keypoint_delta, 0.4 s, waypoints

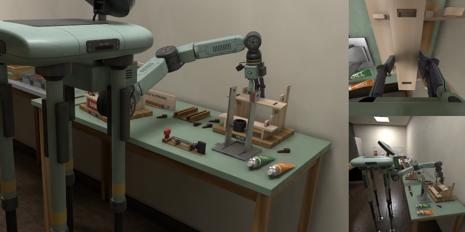R 378 420 1633, 18 98 7, 61 -17 77, 57. Base. Camera 594, 2 31 95, 100 -6 0

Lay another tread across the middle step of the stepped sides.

R500510502506499507494501493 B500500500
